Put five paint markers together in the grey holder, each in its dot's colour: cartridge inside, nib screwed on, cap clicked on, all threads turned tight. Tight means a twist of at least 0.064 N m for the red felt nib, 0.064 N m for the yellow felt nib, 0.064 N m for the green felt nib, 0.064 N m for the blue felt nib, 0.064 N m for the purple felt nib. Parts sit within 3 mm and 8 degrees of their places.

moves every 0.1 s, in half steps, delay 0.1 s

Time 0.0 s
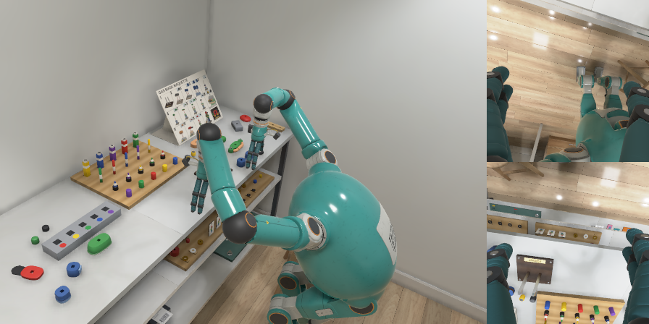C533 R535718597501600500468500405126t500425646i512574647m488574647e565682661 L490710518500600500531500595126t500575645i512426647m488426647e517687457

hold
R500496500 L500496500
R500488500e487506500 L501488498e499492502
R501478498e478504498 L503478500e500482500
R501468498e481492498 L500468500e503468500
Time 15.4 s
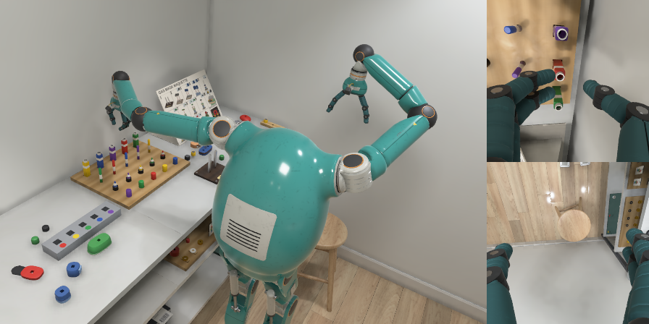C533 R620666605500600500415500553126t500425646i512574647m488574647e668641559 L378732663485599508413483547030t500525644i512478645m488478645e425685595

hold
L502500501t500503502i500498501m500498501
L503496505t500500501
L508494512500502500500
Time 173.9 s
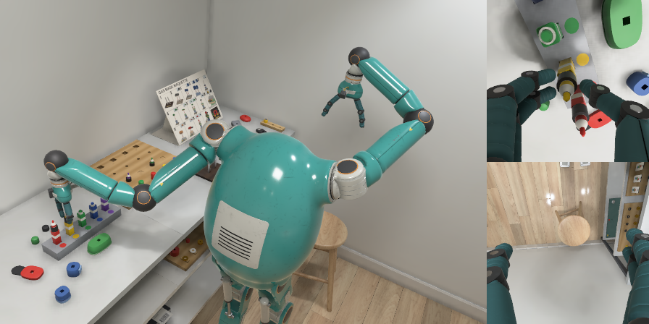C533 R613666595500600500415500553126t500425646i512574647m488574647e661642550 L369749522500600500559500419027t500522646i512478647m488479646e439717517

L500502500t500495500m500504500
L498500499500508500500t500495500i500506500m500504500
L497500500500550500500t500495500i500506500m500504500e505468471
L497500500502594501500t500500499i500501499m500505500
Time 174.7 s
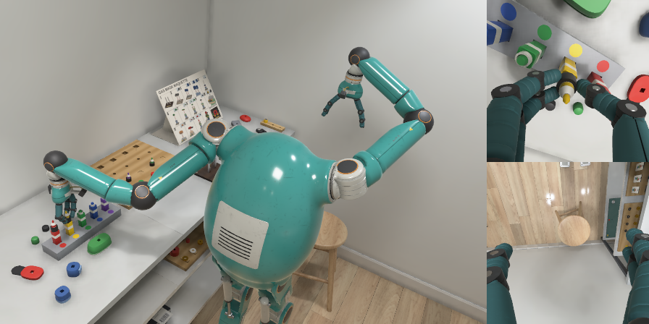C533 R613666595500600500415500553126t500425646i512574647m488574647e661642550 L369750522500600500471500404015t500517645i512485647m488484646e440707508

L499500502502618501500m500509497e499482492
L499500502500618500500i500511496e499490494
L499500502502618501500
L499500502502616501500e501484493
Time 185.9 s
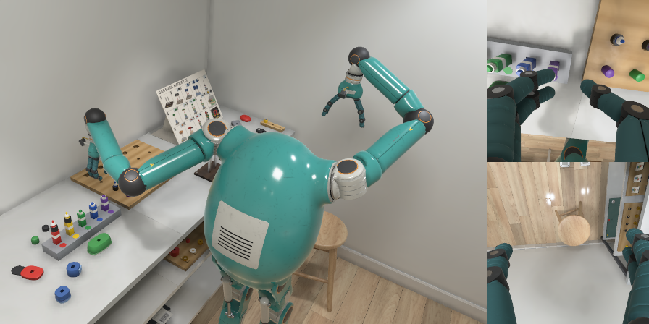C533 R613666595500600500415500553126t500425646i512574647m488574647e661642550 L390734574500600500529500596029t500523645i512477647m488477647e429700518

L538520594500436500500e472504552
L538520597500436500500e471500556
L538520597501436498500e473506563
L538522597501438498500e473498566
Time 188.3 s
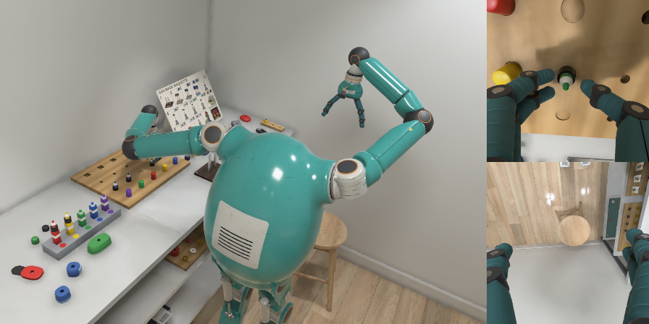C533 R613666595500600500415500553126t500425646i512574647m488574647e661642550 L419767649500600500411501546029t500523645i512477647m488477647e420706575

L500512500
hold
hold
L500500500
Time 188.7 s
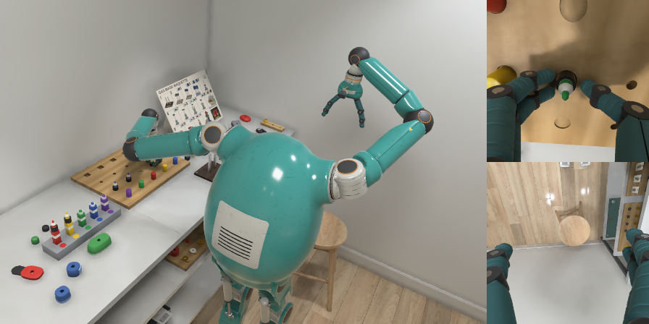C533 R613666595500600500415500553126t500425646i512574647m488574647e661642550 L419770649500600500411500546029t500523645i512477647m488477647e420707575

Lt500496500i500505500m500505500
L501502498t500495500i500506500
Lt500495500m500505500
L500502497t500495500i500506500m500506500
Lt500495500i500506500m500505500
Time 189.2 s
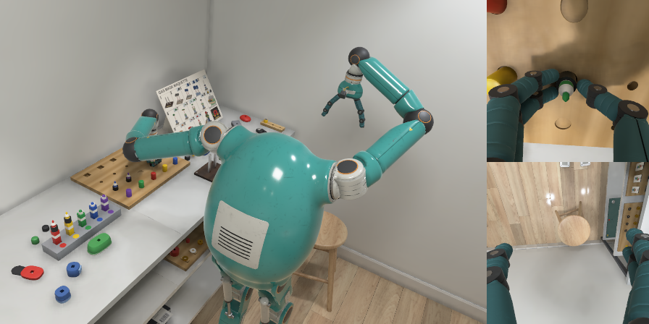C533 R613666595500600500415500553126t500425646i512574647m488574647e661642550 L419770649500600500411500546018t500518646i512483647m488483647e420707574

Lt500499500i500506500m500506500
L500498500t500496499i500503499m500503499
L498488496t500491496i500506497m500506497
L496476489t500485494i500508496m500508496
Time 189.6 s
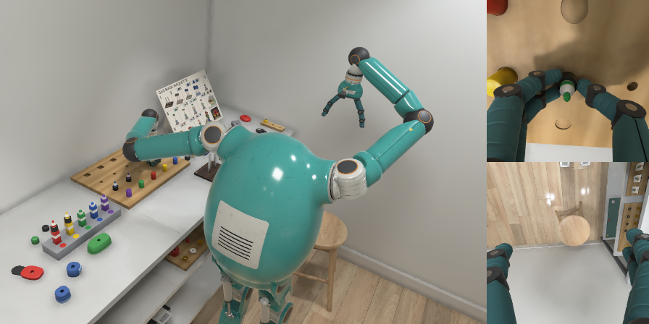C533 R613666595500600499415500553126t500425646i512574647m488574647e661642550 L419769648500600500411500546016t500518646i512485647m488485647e420706574

L488468467500494500500i500509496m500509496
L478466441500486500500i500510496m500510496
L470468422500472500500m500511496
L467470413498458499500e499498418
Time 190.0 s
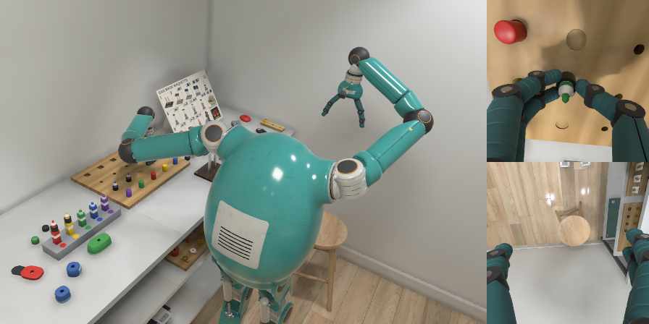C533 R613666595500600499415500553126t500425646i512574647m488574647e661642550 L415762637500600500407500536014t500516645i512485647m488485646e418703562

L465472409498448499500e505500417
L464474407497442500500e509498418
L464476407497438500500
L465476409498434499500
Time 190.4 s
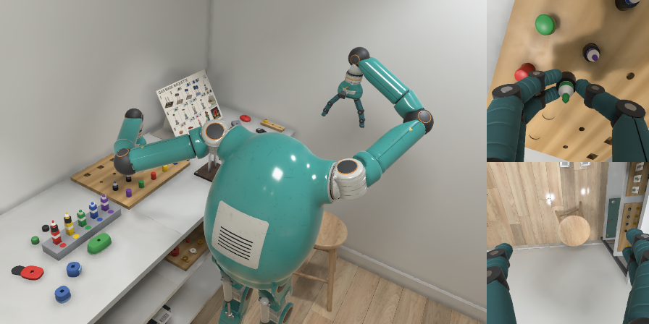C533 R613666595500600499415500553126t500425646i512574647m488574647e661642550 L407755616500600500400500493014t500516645i512485647m488485646e420703544

L465478406498428496500
L465480406500426497500
L464480407498424499500
L464480407498424499500
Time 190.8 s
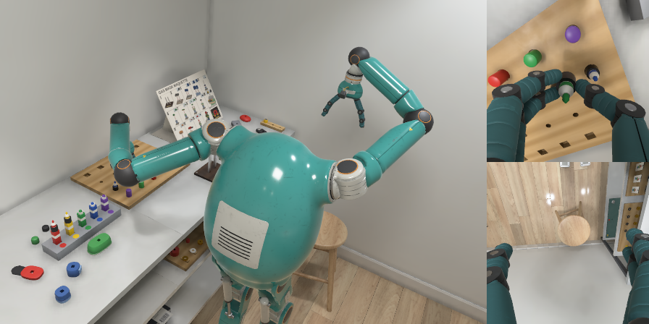C533 R613666595500600500415500553126t500425646i512574647m488574647e661642550 L399750595502600501420502440014t500516645i512485647m488485646e426702527

L464480407498424499500e532500441
L465480406498424499500e532500447
L465482406500426497500e533496449
L464484405500426497500e533494455
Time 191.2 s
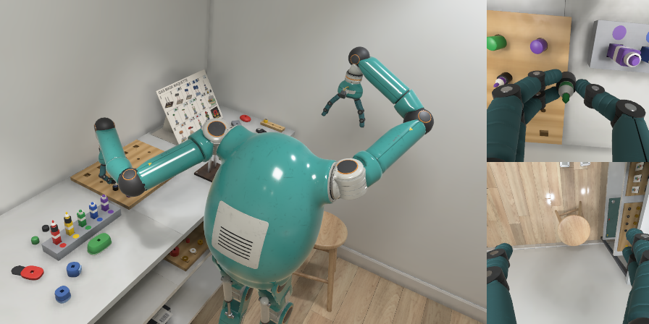C533 R613666595500600499415500553126t500425646i512574647m488574647e661642550 L391746574503600502466503406014t500516645i512485647m488485646e433702515

L464484405500430500500e531494458
L464486407500436500500e529492464
L464488407500440500500e525490469
L464492407500446500500e521488473
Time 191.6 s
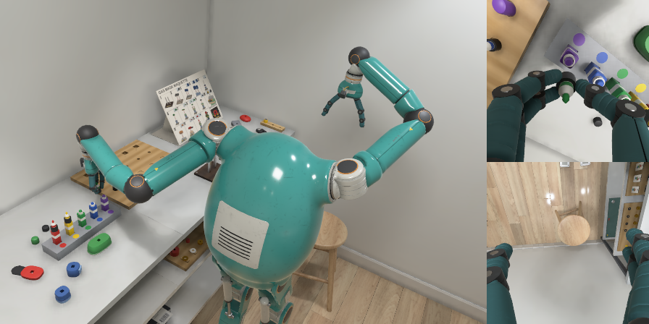C533 R613666595500600499415500553126t500425646i512574647m488574647e661642550 L383743553502600504516503401014t500516645i512485647m488485646e439700506

L467498410500456500500e517492478
L469506417500464500500
L476514440500478500500
L486520466
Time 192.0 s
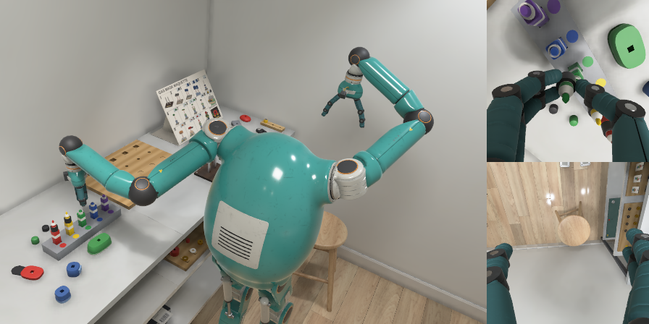C533 R613666595500600500415500553126t500425646i512574647m488574647e661642550 L377744536501600505542504409014t500516645i512485647m488485646e443699503

L494516488
L500506497
hold
hold
L500502503495500503500
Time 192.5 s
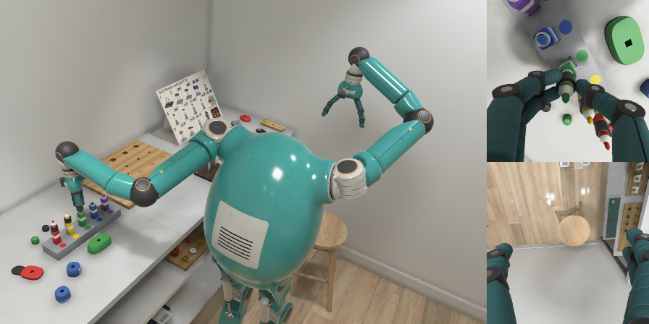C533 R613666595500600499415500553126t500425646i512574647m488574647e661642550 L376746534501600505542504409014t500516645i512485647m488485646e443699502

L500506503492500504500
L500508503493500502500
L499510502
L500512500
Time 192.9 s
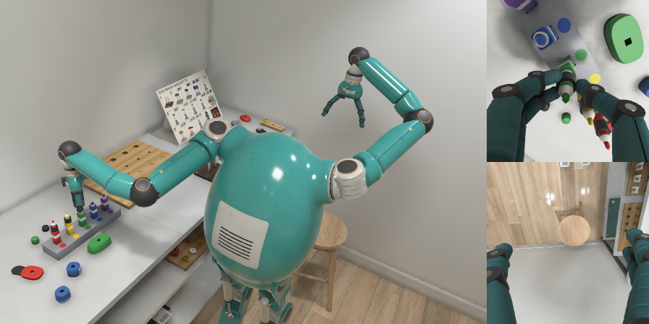C533 R613666595500600500415500553126t500425646i512574647m488574647e661642550 L376747534499600500542500409014t500516645i512485647m488485646e443700503

L500512500
L500508500
L500506500500508500500
L500504500500550500500
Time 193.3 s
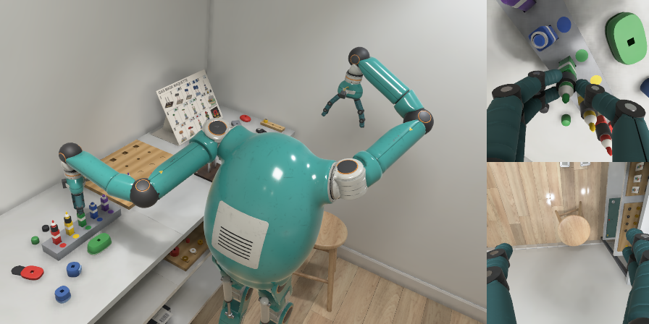C533 R613666595500600500415500553126t500425646i512574647m488574647e661642550 L376749534499600500541500409014t500516645i512486646m488485646e443700503

L497504500500594500500e498488499
L496504499500614500500
L497504500503618500500e499500502
L499504502503618500500e498510503
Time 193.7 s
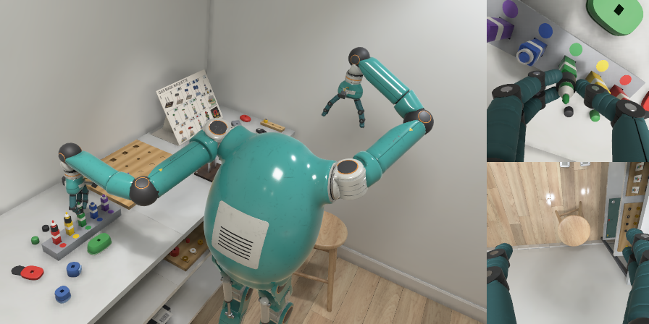C533 R613666595500600499415500553126t500425646i512574647m488574647e661642550 L376749534499600500474500403014t500516645i512486646m488485646e443698502

L499504502500618500500
L499504502500620500500e496508505
L499504502502620501500
L499504504502618501500e499496502
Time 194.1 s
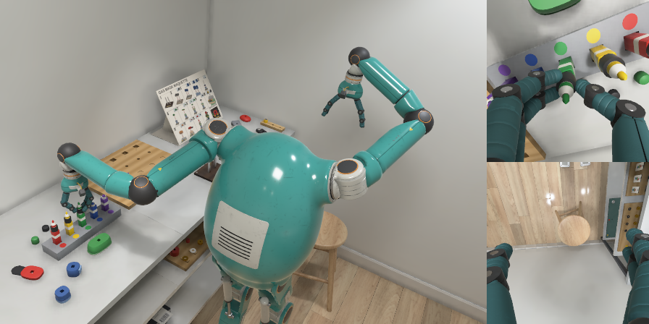C533 R613666595500600500415500553126t500425646i512574647m488574647e661642550 L376749535500600501404500470014t500516645i512486646m488485646e442698503

L500502503500618500500e499502504
L500504503500618500500e498508506
L500504503502618501500
L500502503502620501500e498498499
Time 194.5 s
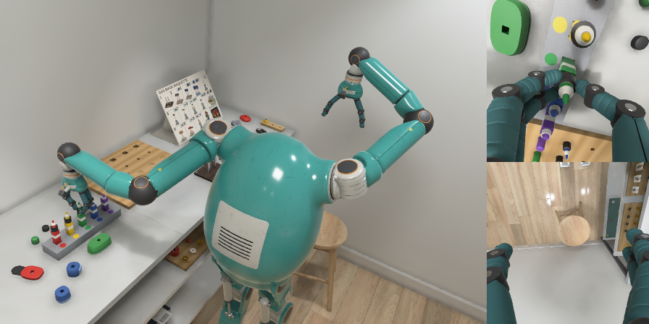C533 R613666595500600500415500553126t500425646i512574647m488574647e661642550 L376749535500600500411500546014t500516645i512486646m488485646e442698503

L502502501500620500500e499510504
L502504501500618500500
L502504501502618501500e500496497
L502502501503618500500e502510501
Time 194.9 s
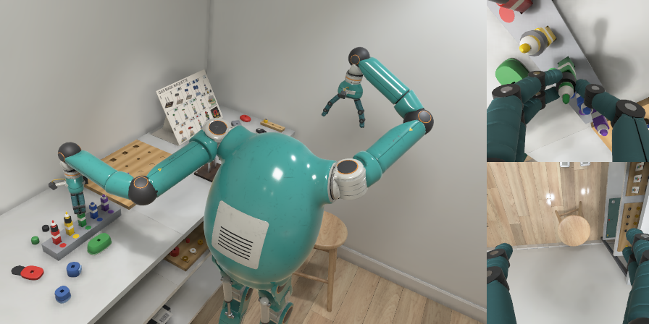C533 R613666595500600499415500553126t500425646i512574647m488574647e661642550 L376749535500600499492501600014t500516645i512486646m488485646e442698503

L503502500500618500500
L503502500500618500500e502500497
L503502500500618500500e503510500
L501502498502618501500
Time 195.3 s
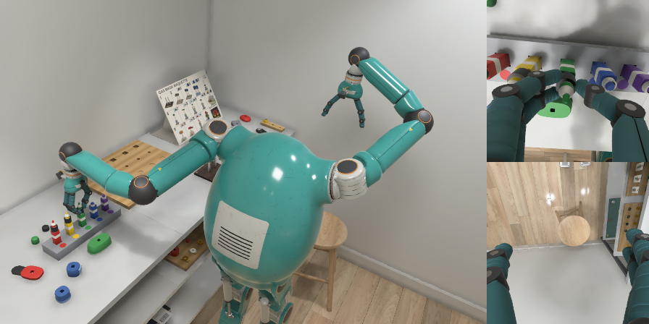C533 R613666595500600500415500553126t500425646i512574647m488574647e661642550 L376749535500600499565501576014t500516645i512486646m488485646e442699503

L500502497502610501500e504490495
L501502498500568500500
L500502500i500508497
hold
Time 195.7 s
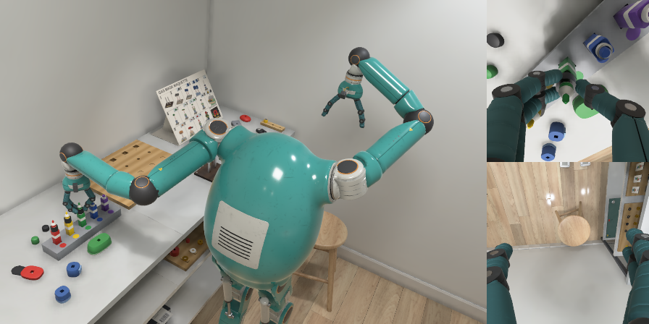C533 R613666595500600499415500553126t500425646i512574647m488574647e661642550 L377749535499600499597501523014t500516645i512486646m488485646e443697502

L498502499500500500500
hold
Lt500490496i500506498m500508497
L500500500t500497499i500502499m500503499
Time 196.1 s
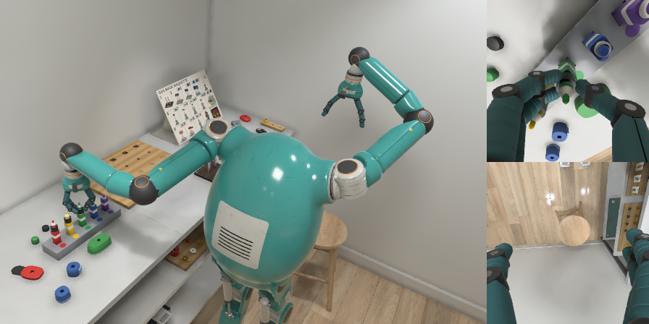C533 R613666595500600500415500553126t500425646i512574647m488574647e661642550 L377749535499600499598501522014t500516645i512486646m488485646e443697502

Lt500501500i500499500m500499500e499512504
Lt500502500i500498500m500498500
L500500500501492498500t500503500i500497500m500497500e499512504
L499496502501450498500t500504500i500496500m500496500e498520509
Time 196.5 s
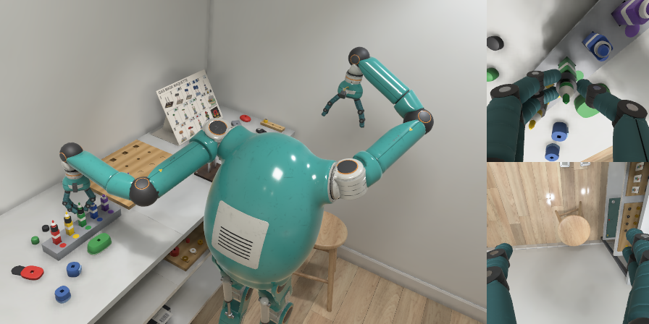C533 R613666595500600499415500553126t500425646i512574647m488574647e661642550 L377749535500600500597500525019t500519645i512484646m488482647e443699503

L499494502500406500500i500496500m500496500
L499494502500386500500i500496500e498522512
L499496502498382499500
L499498502498382499500
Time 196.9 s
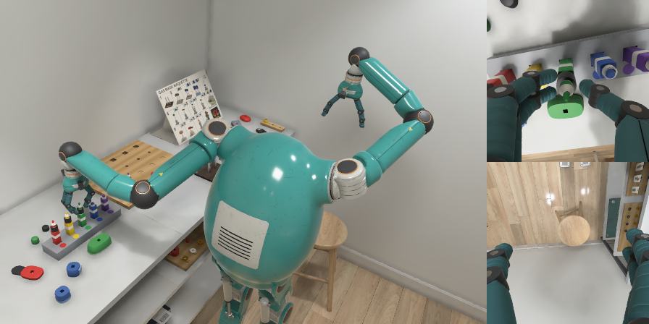C533 R613666595500600499415500553126t500425646i512574647m488574647e661642550 L376748535500600500551500586026t500522646i512479646m488479647e443704505

L497498500498382499500
L497500500500382500500
L497500500500384500500e499526514
L498500499498384499500
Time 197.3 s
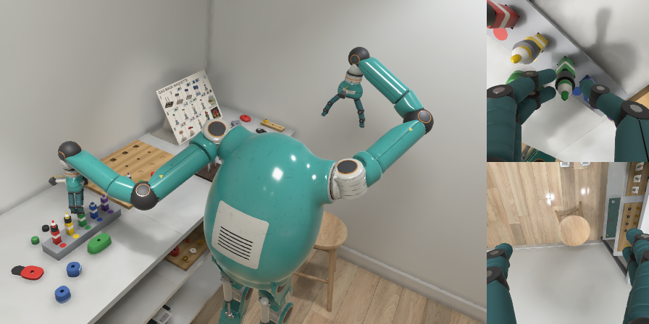C533 R613666595500600500415500553126t500425646i512574647m488574647e661642550 L376748535500600501465499594026t500522646i512479646m488478647e442708507

L498502499498382499500e498528519
L498500499498382499500
L498500499498382499500e498528522
L500500497498382499500
